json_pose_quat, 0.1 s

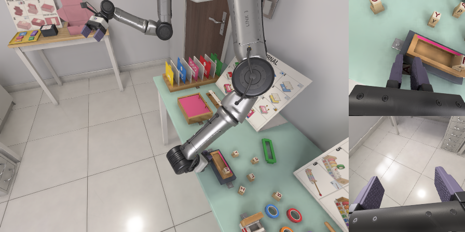R 446 -296 1081, 76 42 -50, 48 -88 -1, 94. L 215 485 815, -75 -7 -65, -10 100 0, 17. Base. Camera 487 732 1431, -32 -61 -73, -88 47 -1
{"right": {"position": [0.446, -0.296, 1.081], "rotation": [0.128, -0.840, -0.210, -0.483], "gripper": 0.094}, "left": {"position": [0.215, 0.485, 0.815], "rotation": [0.416, 0.045, -0.908, 0.019], "gripper": 0.017}, "base": [0.000, 0.000, 0.000]}

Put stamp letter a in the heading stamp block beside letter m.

{"left": {"position": [0.215, 0.485, 0.829], "gripper": 0.000}}
